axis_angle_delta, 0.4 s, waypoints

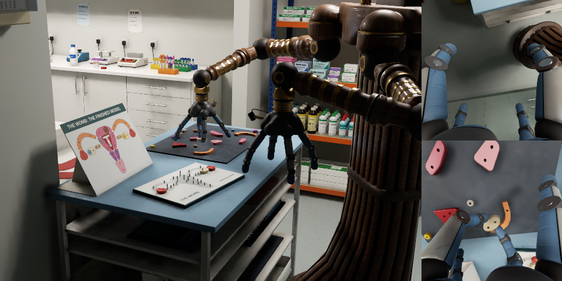R 584 -449 76, -1 0 -100, -4 100 0, 26, tips 0 -23 179, 131 0 170, 0 23 179, -125 0 172. L 479 430 234, 0 0 -100, -2 -100 0, 195, tips 0 110 179, 110 0 179, 0 -110 179, -110 0 179. Base. Camera 963 1904 774, -17 -94 -29, -98 17 1

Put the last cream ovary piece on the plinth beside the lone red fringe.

right position: 5.8 13.7 0.0; rotation: 0.02 -0.04 1.00 12.2; gripper: 1.1; thumb: 0.0 0.3 -0.2; index: 0.0 0.0 0.0; middle: 0.0 -0.6 -0.3; ring: -0.1 0.0 0.0
left position: 0.0 0.0 0.0; rotation: -0.79 -0.62 0.02 0.1
base: 0.0 0.0 0.0
